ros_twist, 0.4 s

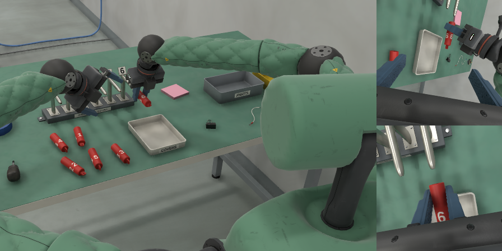R 1044 17 101, 34 7 -94, 20 -98 0, 23. L 895 157 199, 47 -65 -60, 12 -63 77, 110. Camera -316 383 911, 78 -31 -54, -32 -94 8

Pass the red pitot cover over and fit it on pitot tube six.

right_twist: {linear: {x: 0.049, y: 0.008, z: 0.006}, angular: {x: 0.00, y: 0.00, z: 0.00}}
right_gripper: {position: 0.001}
left_twist: {linear: {x: 0.001, y: 0.000, z: 0.000}, angular: {x: 0.00, y: 0.00, z: 0.00}}
left_gripper: {position: 0.110}
